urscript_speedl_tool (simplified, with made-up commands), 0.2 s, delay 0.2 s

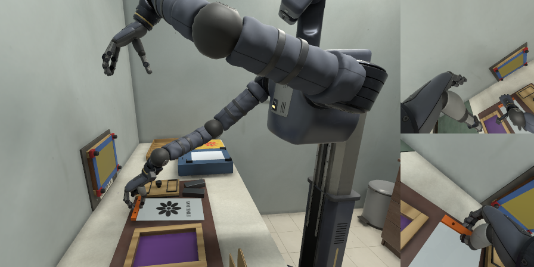R -266 500 710, 0 100 0, -100 0 -8, 13, tips 15 33 125, 24 61 125, 6 61 125, -10 42 56, -22 41 51. L -218 -13 669, 0 100 0, 100 0 8, 96, tips 15 12 123, 21 -106 124, 4 -106 125, -13 -107 122, -28 -104 102. Camera 556, -1 28 96, 100 3 0

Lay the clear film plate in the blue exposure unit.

right: speedl(in_tool([-0.074, -0.030, -0.116, 0.02, -0.01, 0.00]), a=5)
right: rq_move(255)
right: set_thumb([0.000, 0.000, 0.000])
right: set_index([0.000, 0.000, 0.000])
right: set_middle([0.000, 0.000, 0.000])
right: set_ring([0.000, 0.000, 0.000])
right: set_little([0.000, 0.000, 0.000])
left: speedl(in_tool([0.000, 0.000, 0.000, 0.00, 0.00, 0.00]), a=5)
left: rq_move(0)
left: set_thumb([0.000, 0.000, 0.000])
left: set_index([0.000, 0.000, 0.000])
left: set_middle([0.000, 0.000, 0.000])
left: set_ring([0.000, 0.000, 0.000])
left: set_little([0.000, 0.000, 0.000])
